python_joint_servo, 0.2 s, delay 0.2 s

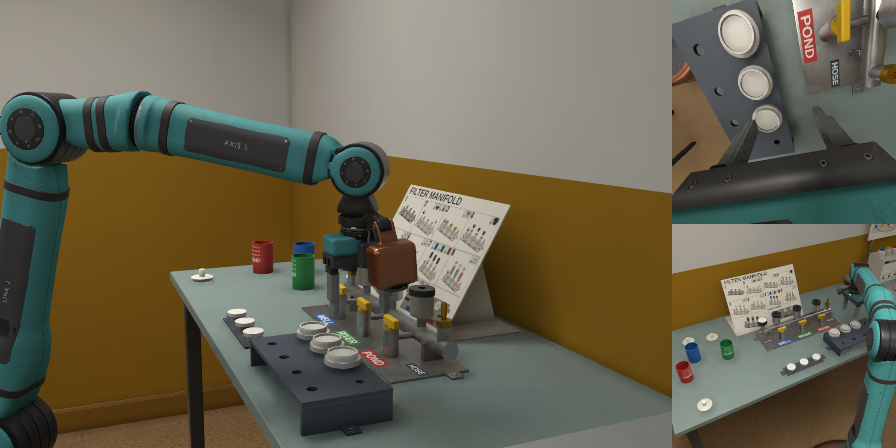R joints 26 8 93 0 79 56, 669 -300 129, 0 1 -100, 99 12 0, 76. Camera 380 -1315 439, 24 96 -16, 97 -24 0
arm.servo_j([0.460, 0.143, 1.622, 0.006, 1.377, 0.984])
arm.gripper.move(0.076)

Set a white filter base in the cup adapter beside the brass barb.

arm.servo_j([0.518, 0.119, 1.703, 0.000, 1.321, 0.928])
